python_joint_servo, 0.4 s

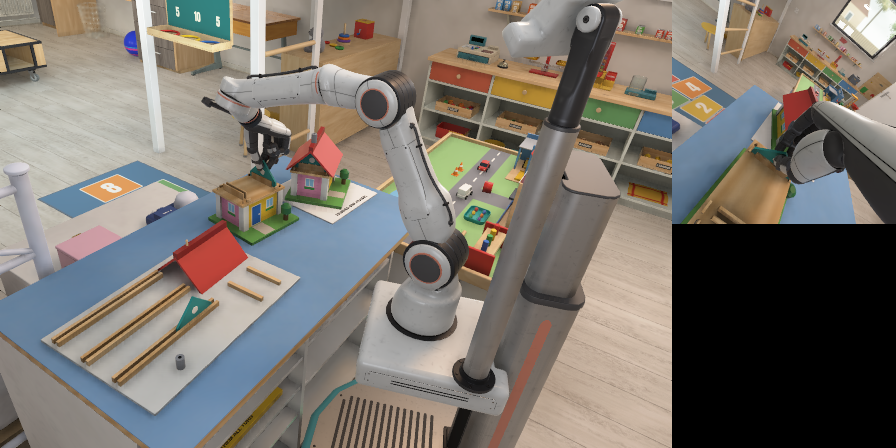R joints 20 23 85 -68 87 78, 586 -347 167, 2 -7 -100, -33 -94 5, 0, tips 22 59 175, 30 82 178, 5 79 174, -14 57 94, -30 56 84. Torso joints 393. Base. Camera 146 918 819, 13 -83 -53, -97 -21 9
arm.servo_j([0.349, 0.407, 1.487, -1.183, 1.527, 1.358])
arm.gripper.move(0.000)
arm.move_thumb(0.022, 0.059, 0.175)
arm.move_index(0.030, 0.082, 0.178)
arm.move_middle(0.005, 0.079, 0.174)
arm.move_ring(-0.014, 0.057, 0.094)
arm.move_little(-0.030, 0.056, 0.084)
torso.move(0.393)
base.move(0.000, 0.000, 0.000)

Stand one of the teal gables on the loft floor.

arm.servo_j([0.350, 0.409, 1.492, -1.181, 1.518, 1.365])
arm.move_thumb(0.021, 0.064, 0.174)
arm.move_index(0.030, 0.076, 0.176)
arm.move_middle(0.006, 0.072, 0.171)
arm.move_ring(-0.014, 0.057, 0.095)
